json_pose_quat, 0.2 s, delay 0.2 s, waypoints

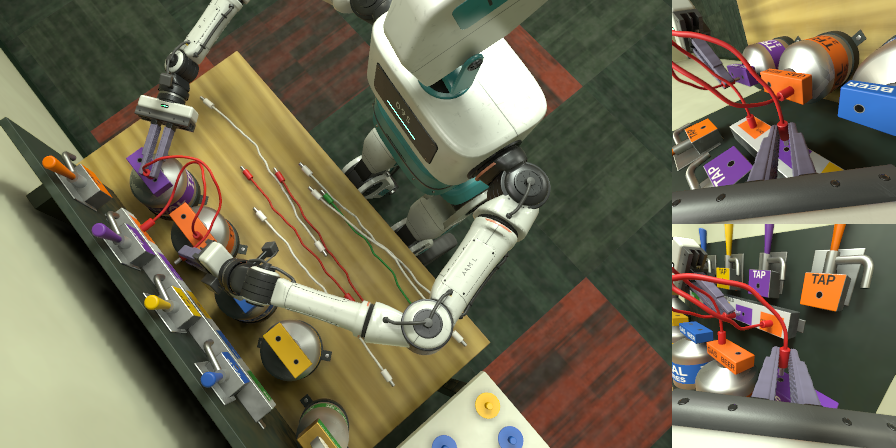R 644 -255 250, 72 68 -11, 69 -73 -1, 16. L 655 -28 271, 42 -65 -63, -9 66 -74, 16. Base. Camera 485 299 1354, -12 -20 -97, -85 53 0
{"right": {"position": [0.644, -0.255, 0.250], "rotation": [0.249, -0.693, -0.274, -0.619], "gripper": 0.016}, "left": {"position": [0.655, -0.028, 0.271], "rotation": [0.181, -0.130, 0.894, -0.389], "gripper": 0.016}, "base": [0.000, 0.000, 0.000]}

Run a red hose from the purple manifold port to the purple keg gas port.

{"right": {"position": [0.644, -0.255, 0.240], "gripper": 0.000}, "left": {"position": [0.666, -0.028, 0.271], "gripper": 0.000}}
